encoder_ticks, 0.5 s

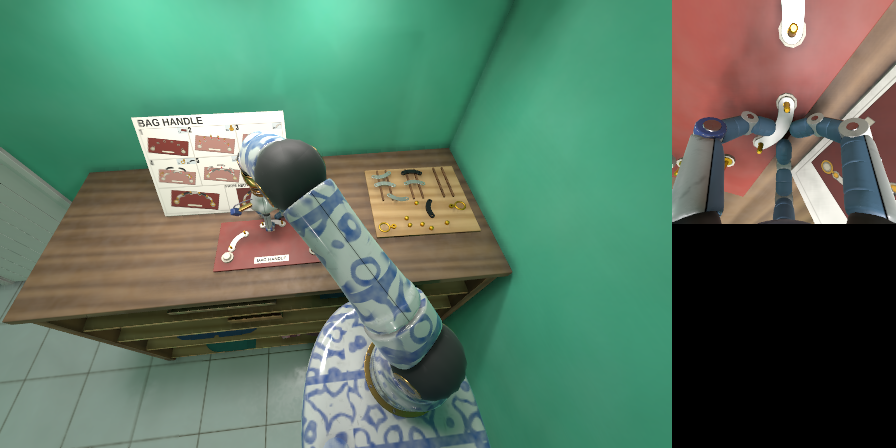R joints -41 50 -14 82 14 50 23, 519 295 14, 0 1 -100, 100 0 0, 18, tips 0 -19 133, 13 8 132, -14 8 132. Torso joints 518. Base. Head -6 56. Camera 11 144 710, 56 -6 -82, -10 -99 0
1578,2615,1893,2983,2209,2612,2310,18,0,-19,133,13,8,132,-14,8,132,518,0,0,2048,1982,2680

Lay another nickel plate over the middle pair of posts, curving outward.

1578,2615,1893,2983,2209,2612,2310,25,0,-23,133,18,11,132,-19,11,132,518,0,0,2048,1982,2680
